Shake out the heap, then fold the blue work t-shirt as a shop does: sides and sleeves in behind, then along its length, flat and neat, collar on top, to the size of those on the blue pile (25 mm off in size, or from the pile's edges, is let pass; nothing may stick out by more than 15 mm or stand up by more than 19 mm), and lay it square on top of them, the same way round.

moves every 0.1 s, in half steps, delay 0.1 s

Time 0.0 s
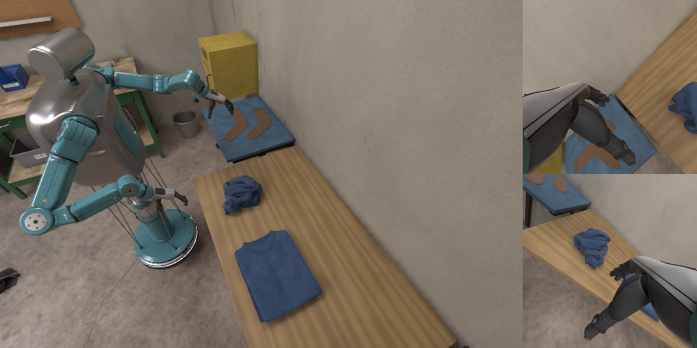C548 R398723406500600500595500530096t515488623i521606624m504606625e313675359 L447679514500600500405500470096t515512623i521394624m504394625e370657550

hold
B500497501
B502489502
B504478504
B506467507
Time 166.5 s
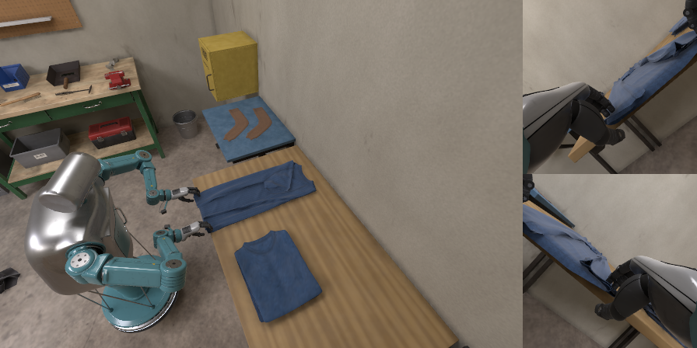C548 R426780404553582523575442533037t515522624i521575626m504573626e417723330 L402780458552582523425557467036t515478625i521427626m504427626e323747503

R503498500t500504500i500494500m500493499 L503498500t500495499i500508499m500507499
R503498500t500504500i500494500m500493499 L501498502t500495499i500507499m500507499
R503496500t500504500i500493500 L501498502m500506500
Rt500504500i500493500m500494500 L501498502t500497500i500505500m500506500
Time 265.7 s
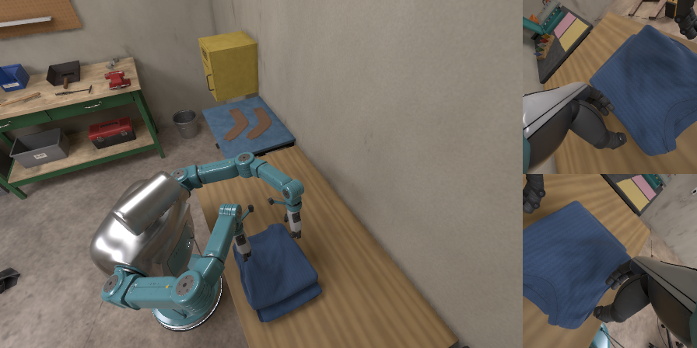C548 R480736360486594531538534414048t515515624i521578625m504578625e450680299 L530737382486594532463465586048t515485624i521422625m504422625e482698437

R498498501500500500500 L501498502
hold
hold
hold
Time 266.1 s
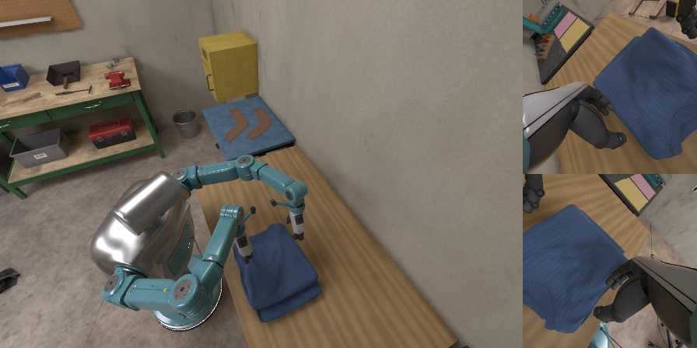C548 R480736359486594531537534414048t515515624i521578625m504578625e450680299 L530736381486594532463465586048t515485624i521422625m504422625e482698437

B501499500
B505494500
B512483500
B520471500
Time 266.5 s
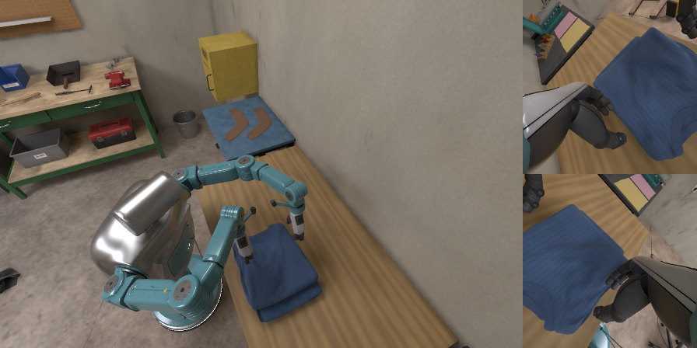C548 R480736359486594531538534414048t515515624i521578625m504578625e451680298 L531736380486594532463466586048t515485624i521422625m504422625e483698436

B527461500
B531455500
B532453500
B531455500
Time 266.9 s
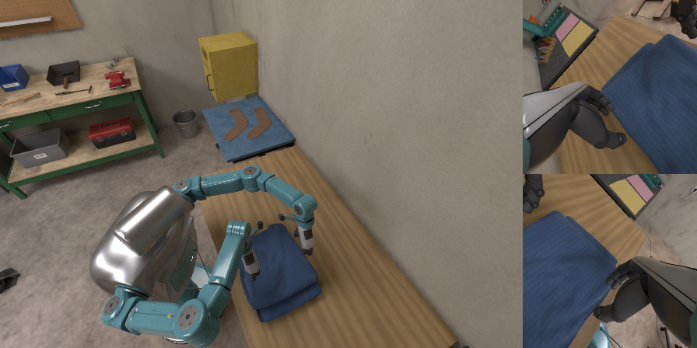C548 R489736337486594531537534414048t515515624i521578625m504578625e461680274 L540736359486594532463465586048t515485624i521422625m504422625e493698412

B528460500
B523468500
B515479500
B507491500
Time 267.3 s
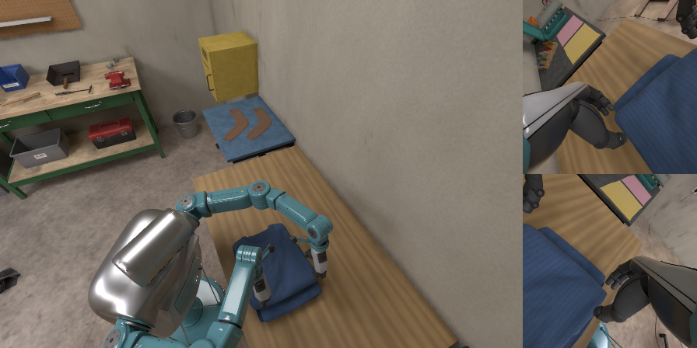C548 R497736318486594532537535414048t515515624i521578625m504578625e468680258 L548736340486594532463465586048t515485624i521422625m504422625e500698396

hold
hold
hold
hold
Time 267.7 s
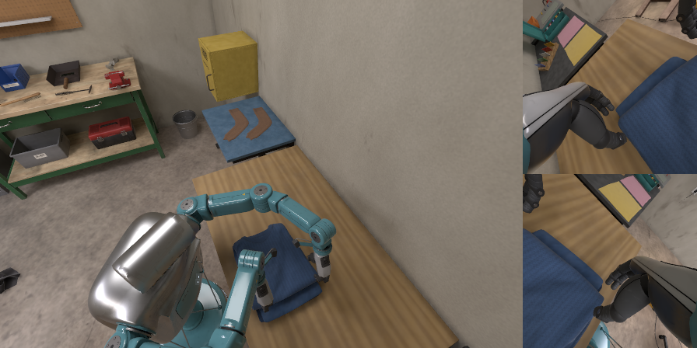C548 R498736318486594531538534414048t515515624i521578625m504578625e468680257 L548736340486594532463465586048t515485624i521422625m504422625e500698395

hold
hold
R508526491496500498500 L502528486495500496500
R515554481489500496500 L503556475489500496500
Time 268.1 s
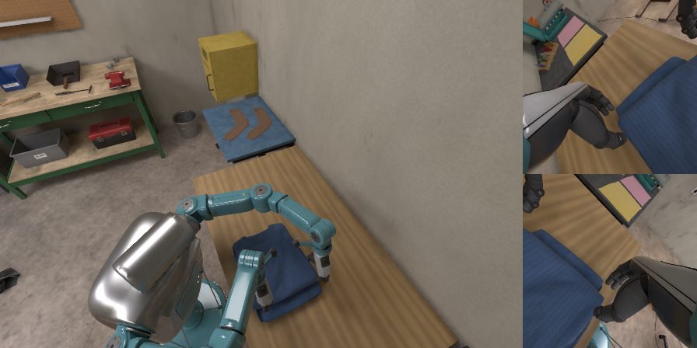C548 R498738317487594530538533413048t515515624i521578625m504578625e468681257 L548738338487594531463467587048t515485624i521422625m504422625e500699396

R519564478488500494500 L504566472486500495500
R515560483488500494500 L505560476488500494500
R510552490488500494500 L502552483488500494500
R507548492489500496500 L500548490489500496500
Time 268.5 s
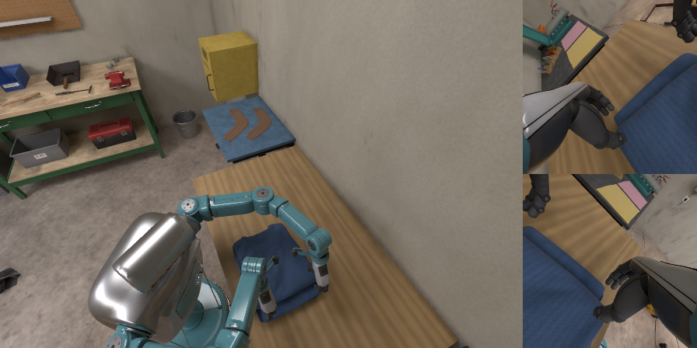C548 R501750313490597522539524411048t515515624i521578625m504578625e471686259 L549751333491597522462476589048t515485624i521422625m504422625e501707398

R505542496492500496500 L499542496492500496500
R503540500 L499540498493500498500
R501536502499500498500 L498536501e497514515
R501534502497500500500e505510509 L498534501497500500500
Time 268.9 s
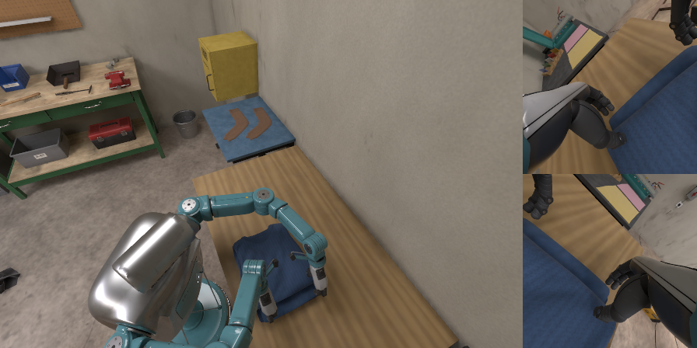C548 R502758312492598518539520410048t515515624i521578625m504578625e472689260 L549759332492598518461481590048t515485624i521422625m504422625e501712401

R500530500496500498500 L500528500496500498500
R501526502 L498526501
R500524503499500498500 L500522503496500498500
R498520501497500500500 L500518503
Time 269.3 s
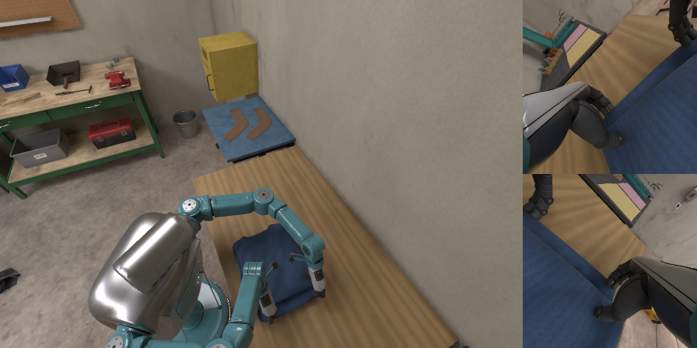C548 R502765313493598516539518410048t515515624i521578625m504578625e473693263 L549765332494599515461484591048t515485624i521422625m504422625e500715403

Lt500499500
R500504500 L500506500
hold
hold
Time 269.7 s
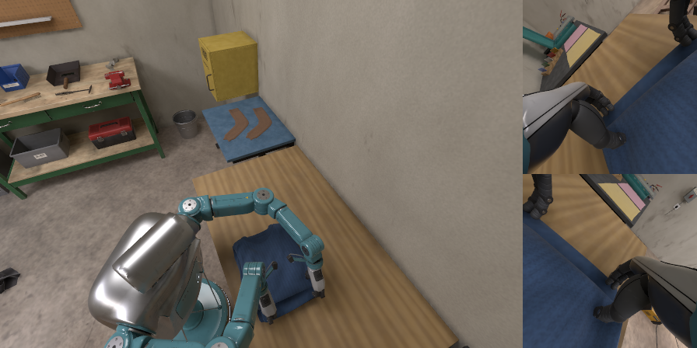C548 R502766313493599515539517410048t515515624i521578625m504578625e474693263 L549766332494599515461484591048t515485624i521422625m504422625e500716404

L500502500
Ri500501501
hold
R500502503t500506500i500496500m500495500 L500502500500500500500t500495500i500505500m500504500
R498504504504500502500i500494500 L500502503503500500500
R496504505507500502500m500495500 L499502506504500502500i500505500m500504500
R498502504507500502500t500505500i500495500m500495500 L499504506505500504500t500495500i500504500m500504500
R499502506507500502500i500494500m500495500 L498504507505500504500i500504500m500504500
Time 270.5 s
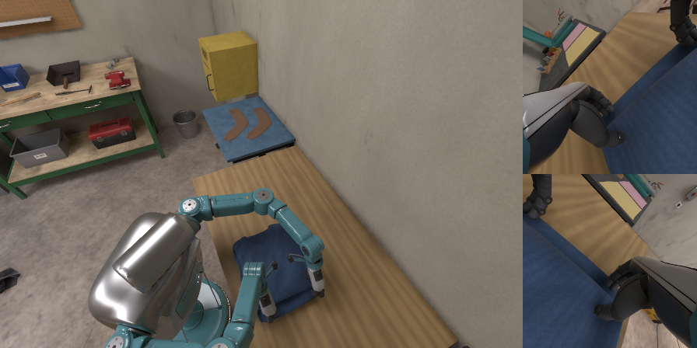C548 R502766313493598518539519410038t515520625i521572626m504573625e474694262 L549766333493598517461482590040t515482624i521427625m504426625e500715403

R498504507508500504500t500505500i500494500m500495500 L496502505507500502500t500496500i500504500m500504500
R498504507508500504500t500505500i500494500m500495500 L496502505507500502500t500496500i500504500m500504500
R496502505505500504500t500505500i500494500m500495500 L499502506t500496500i500504500m500504500
R498502507505500504500t500505500i500495500m500495500 L499502506504500502500t501496500i500504500m500504500
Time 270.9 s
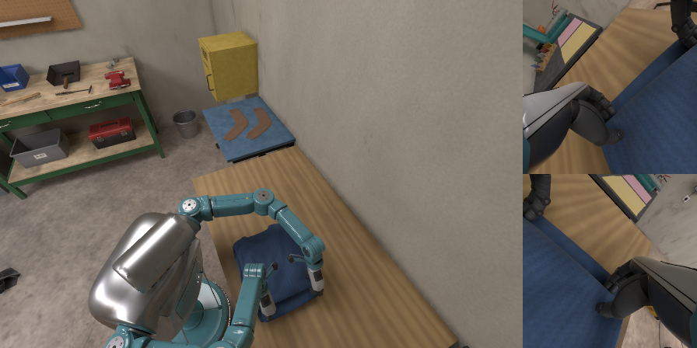C548 R501766315491597523538524411026t515525625i521565625m504567625e474695261 L548766334491597521461477589030t515477624i521432625m504431625e501715402

R498502507507500502500t500506500i500494500m500495500 L498502507507500502500t501496500i500505500m500504500
R498502504507500502500t500506500i500494500m500495500 L498502504507500502500t500496500i500505500m500504500
R498500504505500504500t500506500i500494500m500495500 L499502506507500502500t500496500i500505500m500504500
R498500507505500504500t500506500i500493500m500495500 L498502507505500504500t500496500i500505500m500504500
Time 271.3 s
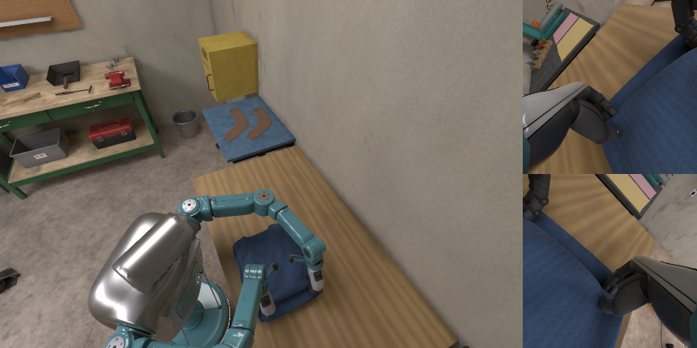C548 R501766316489596526538529412015t515530625i521559626m504561625e473695259 L547766335489596525462473588021t515473624i521437626m504436625e501714401

R498500507505500504500t500507499i500492499m500494499 L498502507505500504500t500495500i500506500m500504500
R496502505505500504500t500508499i500491498m500494499 L498502507507500502500i500506500m500504500
R499500506506500501500t500508499i500491498m500494500 L498504507508500504500t500495500i500507499m500505500
R499500506t500503499i500497499m500495500 Lt500494500i500508499m500505500
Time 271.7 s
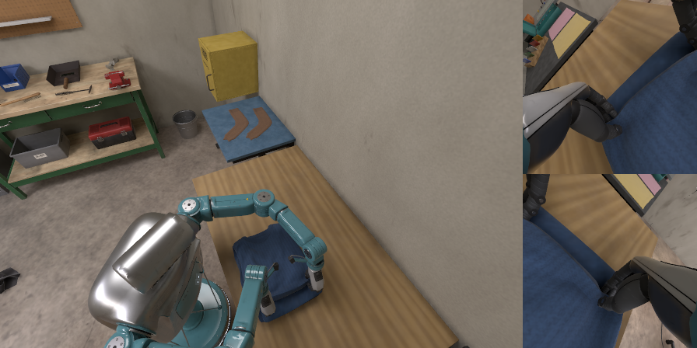C548 R500766317487594530537533413006t515533625i522554626m504556625e473696258 L547766337488595530462468587013t515469625i521442626m504440625e501713399

R498502504503500500500m500494500 Lt500494500i500507499m500505500
R497502502501500502500m500493499 Lt500498499m500506499
R498502501t500506498i500498499m500498499 Li500502499m500506499
Rt502521494i499489496m500496497 L500504503m500507499
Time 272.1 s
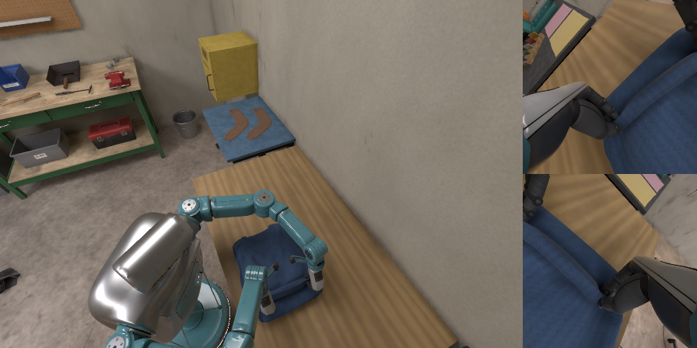C548 R500766318487594532537534414004t515531626i521550625m504550626e473696258 L547766337487594531463466586009t515468625i522445626m504444626e501713399

Rt504536485i497480490m501492494 Lm500506499
Rt506545477i496474485m501487492 Lm500507499
R500502500 Lt500490498i499507498m501504498
Lt502475491i498516493m501508495
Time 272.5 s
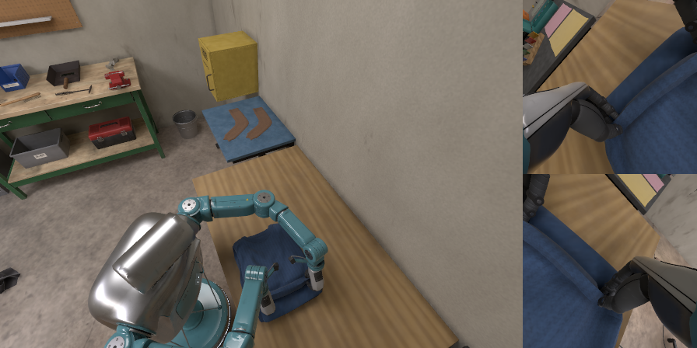C548 R500766318487594532537534414002t515533625i522549625m505551625e473696258 L547766337487594531463466586009t516470625i522445626m503448627e501713399

Lt504462483i497525488m501513492
Lt505460480i498525486m501515491
hold
hold
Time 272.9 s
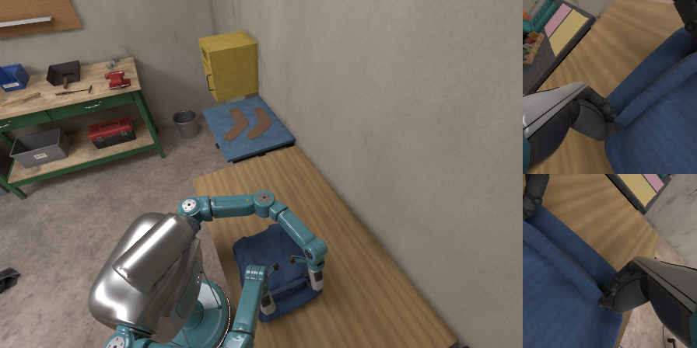C548 R500766318487594532537534414001t515534625i521549625m504551625e473696258 L547766337487594531463466586003t516466624i521449625m507448626e501713399

Li498525487
Lt505460480m500516491
R500500500 L501500502
R502496499 L500496500i498526486m501517491
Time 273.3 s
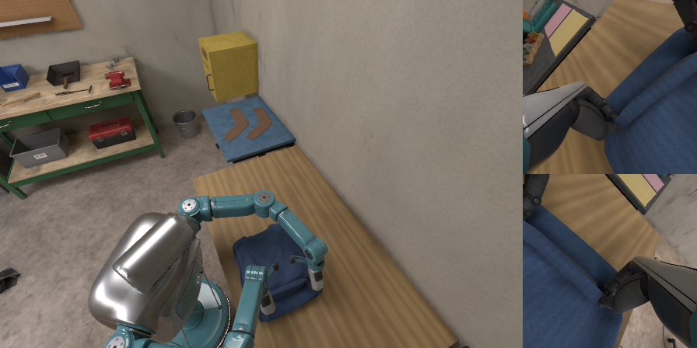C548 R500766318487594532537534414001t515534625i521549625m504551625e473696258 L547766337487594531463466586003t515466624i520449625m505448626e501713399

R502494496 L502494499
R504494495 L503494498t506459479i498527485
R504496495 L505496496m503517491
R505498494 L505498494
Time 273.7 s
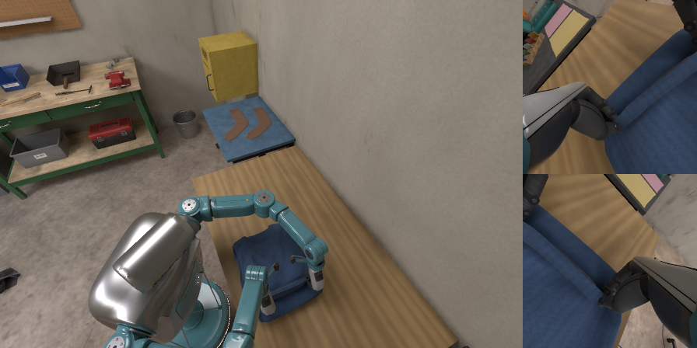C548 R501765317486594532537534414001t515534625i521549625m504551625e473696257 L547765337486594531463466586002t515467624i521450625m503449626e501713398

R505498494 L505498494
R507500492 L507500492t505458479
R507500492 L507500492
R507502490 L505502491
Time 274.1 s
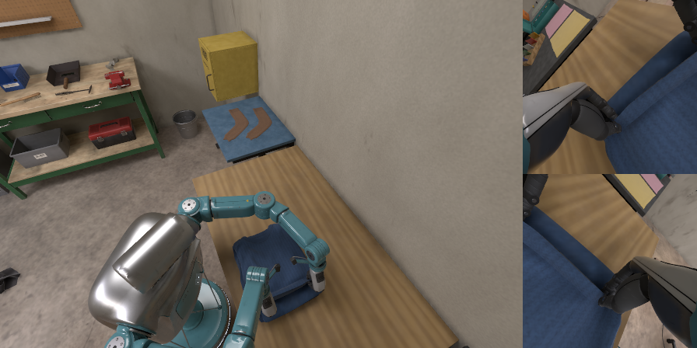C548 R502764316487594532537534414001t515534625i521549625m504551625e473696256 L548764335486594531463466586002t515467625i521450625m503449627e501712396

R507500490 L507500490
R509500488 L507500490i497527485m503517490
R509500488 L507500490
R509502485 L509502488502500499500t506457478
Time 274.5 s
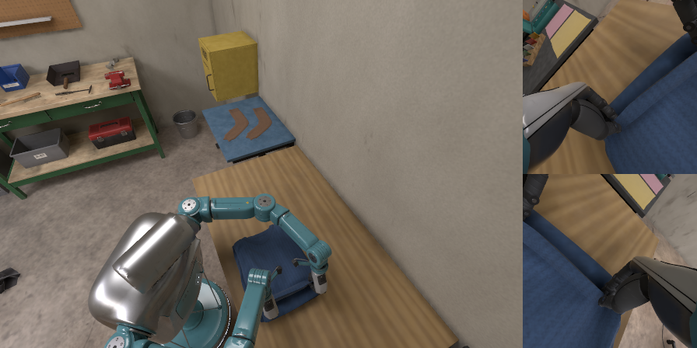C548 R503764313487594532537534414001t515534625i521549625m504551625e473696255 L550765333486594531463466586002t515467625i521450625m503449627e502712392

R511502484 L510502487
R511502484 L510502487
R509500488 L509500488
R505500494
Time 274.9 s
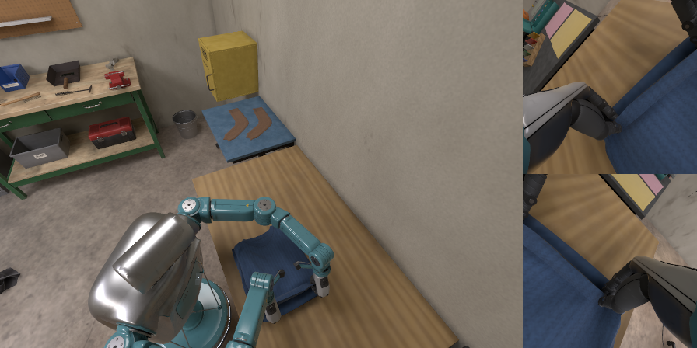C548 R505765310486594532537534414001t515534625i521549625m504551625e472696253 L552765331487594532463466586002t515467625i521450625m503449627e502712387

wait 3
L500502500
hold
Rt505539481i497476487m501489493 Lt505461481i497524487m502515491
R500502497497500500500t502520492i499495497m500502498 L502502499497500500500t502480492i499506496m501500496
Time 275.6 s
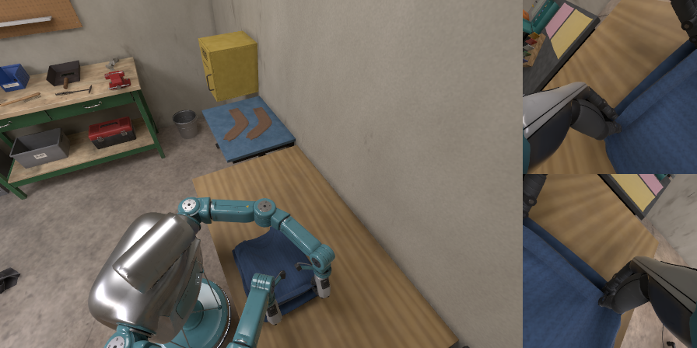C548 R506765310487594532537534414001t515534625i521549625m504551625e472696252 L552765330487594532463466586002t515467625i521450625m503449627e502712387

R502504496493500498500t500494499i500516501m499514500 L502504496494500499500t500506499i500482501m500483499
R502504496t500482500i500523501m498519500 L502504496493500498500t500517500i500475500m500479499
R502504496495500496500t500479500i499522499m499519500 L502504496493500498500t500520500i500476499m500482499
R502504496495500496500i500516498m500514500 L502504496495500496500t500515500m500487500
